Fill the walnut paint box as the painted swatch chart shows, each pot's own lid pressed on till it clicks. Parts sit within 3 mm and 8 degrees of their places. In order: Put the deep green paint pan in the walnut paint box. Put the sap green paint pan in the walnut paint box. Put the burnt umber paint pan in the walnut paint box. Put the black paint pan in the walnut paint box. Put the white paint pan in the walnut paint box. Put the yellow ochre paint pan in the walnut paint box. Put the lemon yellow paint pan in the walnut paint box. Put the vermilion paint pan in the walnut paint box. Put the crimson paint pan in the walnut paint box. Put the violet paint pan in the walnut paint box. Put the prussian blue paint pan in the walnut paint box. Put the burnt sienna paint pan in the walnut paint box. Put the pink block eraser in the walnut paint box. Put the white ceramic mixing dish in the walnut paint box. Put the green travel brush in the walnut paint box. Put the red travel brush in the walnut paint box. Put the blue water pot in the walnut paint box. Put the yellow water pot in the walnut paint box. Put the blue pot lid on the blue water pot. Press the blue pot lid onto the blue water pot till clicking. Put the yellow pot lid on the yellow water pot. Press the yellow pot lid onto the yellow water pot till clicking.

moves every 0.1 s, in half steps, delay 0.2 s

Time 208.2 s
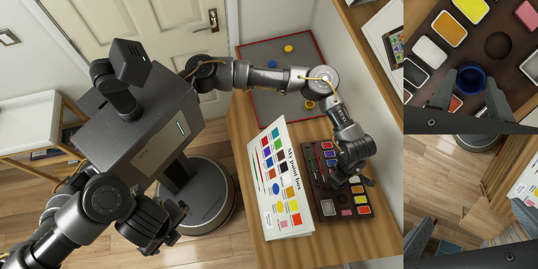C564 R457676266500600500567500574110e403611233 L598785318508599487417500444039e568692377

hold
L500504500500500500510
hold
hold
hold
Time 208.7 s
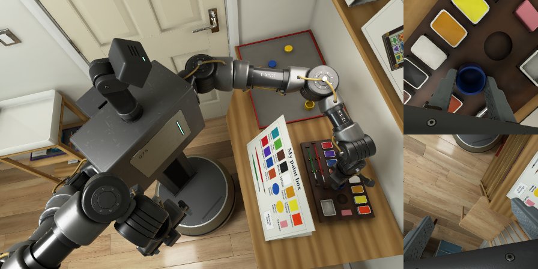C564 R457676266500600500567500574110e403611233 L598785318508599487417500444047e568693377

L500494500
L498470504
L497448514500496500500
L494446548500484500503
L488464585502472501500
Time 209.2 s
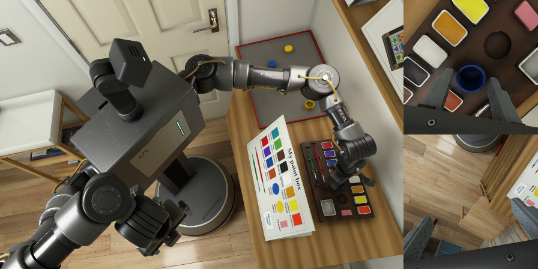C564 R457676266500600500567500574110e403611233 L597782318509599487417500444049e568692378

L486480611500466500500
L485494617500464500500
L484500619500464500500
L485500617502462501500
L484500615502462501500e477490598
